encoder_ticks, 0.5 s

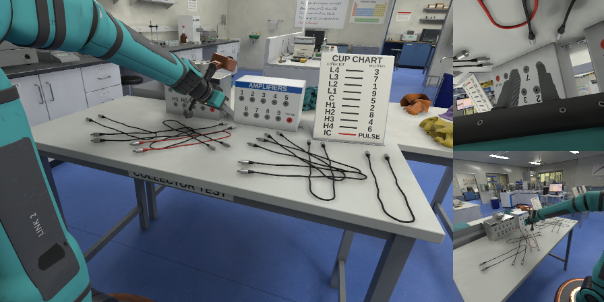R joints 4 -8 121 -50 28 63, 697 -119 82, 68 -40 -61, 50 87 0, 27. Camera -182 -386 364, 86 26 -43, 30 -95 3
2089,1952,3419,1484,2362,2763,27

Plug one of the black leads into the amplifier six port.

2067,1978,3432,1364,2354,2906,27
